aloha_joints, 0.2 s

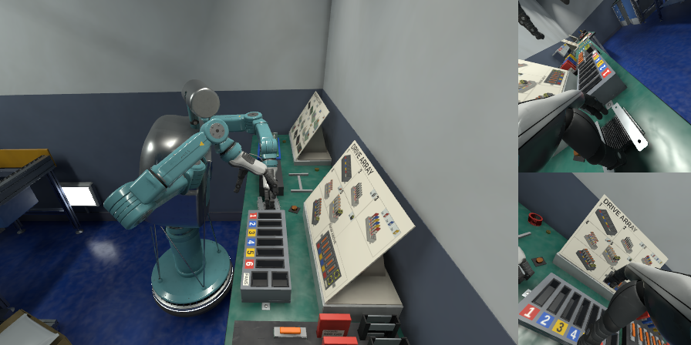R joints 85 119 -21 134 106 -89 47, 339 -419 241, 0 0 -100, 94 -35 0, 96, tips 15 -12 123, 21 106 124, 4 106 125. L joints 110 -7 -92 85 95 -51 -3, 421 -210 40, 0 0 -100, 7 100 0, 72, tips 16 -3 124, 24 -90 126, 6 -90 125. Torso joints 134. Base. Camera 255 -1069 701, 13 85 -52, 99 -17 -3
[1.928, -0.129, -1.604, 1.475, 1.655, -0.888, -0.055, 0.75, 0.016, -0.003, 0.124, 0.024, -0.090, 0.126, 0.006, -0.090, 0.125, 1.477, 2.069, -0.375, 2.340, 1.848, -1.547, 0.813, 1.00, 0.015, -0.012, 0.123, 0.021, 0.106, 0.124, 0.004, 0.106, 0.125, 0.134, 0.000, 0.000, 0.000]

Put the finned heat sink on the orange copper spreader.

[1.896, -0.131, -1.629, 1.474, 1.625, -0.864, -0.054, 0.75, 0.016, -0.003, 0.124, 0.024, -0.090, 0.126, 0.006, -0.091, 0.125, 1.477, 2.069, -0.374, 2.340, 1.848, -1.547, 0.813, 1.00, 0.015, -0.012, 0.123, 0.021, 0.106, 0.124, 0.004, 0.106, 0.125, 0.134, 0.000, 0.000, 0.000]
